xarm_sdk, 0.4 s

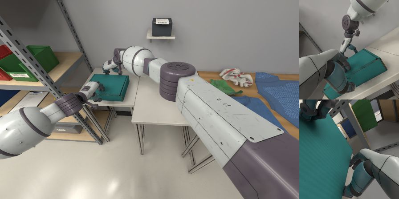R 970 289 59, 45 1 -89, 12 99 7, 76, tips 21 10 153, 30 106 155, 6 106 155. L 725 320 69, 46 -1 -89, -89 4 -46, 47, tips 22 -25 153, 30 -92 155, 6 -93 154. Base. Head 0 48. Camera 216 0 584, 67 0 -74, 0 -100 0
right.set_servo_cartesian([969.9, 289.0, 58.7, 175.5, 26.3, 171.3])
right.set_gripper_position(544)
right.move_thumb(21.0, 9.6, 153.2)
right.move_index(29.7, 106.4, 154.7)
right.move_middle(5.8, 105.9, 154.5)
left.set_servo_cartesian([724.5, 320.0, 68.6, -152.6, 0.6, -92.3])
left.set_gripper_position(338)
left.move_thumb(21.7, -24.5, 153.5)
left.move_index(29.8, -91.8, 154.6)
left.move_middle(6.1, -92.7, 154.0)
base.move(0.0, 0.0, 0.0)
head.move(0.0, 48.1)

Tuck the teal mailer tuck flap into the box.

right.set_servo_cartesian([969.9, 287.9, 61.9, 175.4, 26.3, 171.3])
right.set_gripper_position(521)
right.move_thumb(21.0, 11.6, 153.2)
right.move_index(29.9, 104.0, 154.7)
right.move_middle(5.8, 104.9, 154.5)
left.set_servo_cartesian([725.3, 320.3, 65.4, -152.8, 0.5, -92.3])
left.set_gripper_position(330)
left.move_thumb(21.7, -24.9, 153.5)
left.move_index(29.7, -91.3, 154.5)
left.move_middle(5.2, -89.8, 154.0)
base.move(0.0, -0.1, 0.0)
